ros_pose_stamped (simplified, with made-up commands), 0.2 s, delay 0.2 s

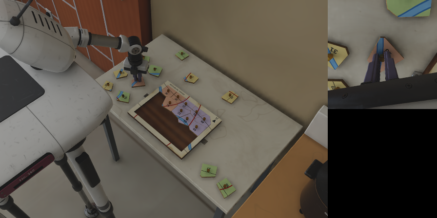R 636 214 23, 0 0 -100, 50 -87 0, 11. Base. Camera -13 -636 1223, 41 42 -81, 71 -71 -1
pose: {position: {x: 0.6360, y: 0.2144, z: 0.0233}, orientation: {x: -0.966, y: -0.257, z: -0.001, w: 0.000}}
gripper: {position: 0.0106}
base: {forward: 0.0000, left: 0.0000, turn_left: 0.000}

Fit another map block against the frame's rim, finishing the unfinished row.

pose: {position: {x: 0.6360, y: 0.2073, z: 0.0495}, orientation: {x: -0.979, y: -0.202, z: -0.001, w: 0.000}}
gripper: {position: 0.0000}
